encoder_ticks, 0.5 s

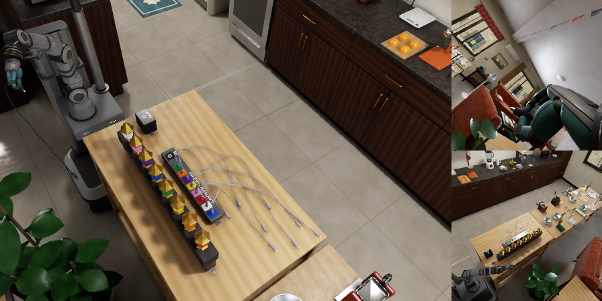R joints 91 -4 45 53 27 53 -21, 432 -231 539, 61 -32 -73, 67 -28 68, 3, tips 15 26 90, 16 45 91, 6 38 53. Torso joints 415. Base. Camera 1577 -199 1444, -46 38 -80, 58 81 5
3086,2000,2559,2652,2358,2646,1813,3,15,26,90,16,45,91,6,38,53,415,0,0,2048

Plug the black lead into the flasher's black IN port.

2934,2136,2669,2485,1884,2614,2085,0,16,34,86,18,35,84,6,38,53,415,0,0,2048
